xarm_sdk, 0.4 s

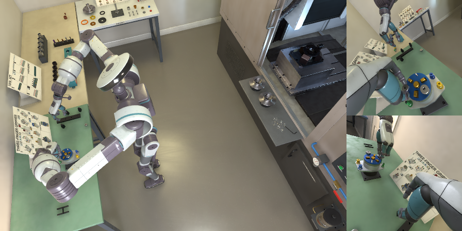R 542 -268 191, -1 0 -100, 83 56 -1, 19, tips 22 30 153, 22 86 155, 9 54 92. L 587 29 158, 2 0 -100, -1 100 0, 9, tips 19 -36 153, 26 -76 155, 9 -56 86. Base. Camera -76 993 1805, -11 -52 -84, -96 28 -5
right.set_servo_cartesian([542.4, -268.4, 190.9, -179.6, -0.1, 123.9])
right.set_gripper_position(137)
right.move_thumb(21.8, 30.4, 153.1)
right.move_index(22.4, 85.6, 154.6)
right.move_middle(9.0, 54.2, 92.5)
left.set_servo_cartesian([587.0, 29.0, 157.7, 179.8, 1.0, -179.2])
left.set_gripper_position(64)
left.move_thumb(19.3, -36.4, 153.1)
left.move_index(25.9, -75.7, 154.7)
left.move_middle(8.7, -55.8, 86.4)
base.move(0.0, 0.0, 0.0)

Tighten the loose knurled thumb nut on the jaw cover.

right.set_servo_cartesian([542.6, -268.4, 190.8, -179.6, -0.1, 123.9])
right.set_gripper_position(136)
right.move_thumb(21.7, 30.5, 153.1)
right.move_index(22.3, 85.5, 154.6)
right.move_middle(9.0, 54.3, 92.7)
left.set_servo_cartesian([587.4, 28.6, 157.4, 179.8, 1.0, -179.2])
left.set_gripper_position(0)
left.move_thumb(12.4, -51.9, 152.2)
left.move_index(34.5, -63.6, 152.6)
left.move_middle(8.7, -55.8, 86.5)
base.move(0.1, 0.1, 0.0)
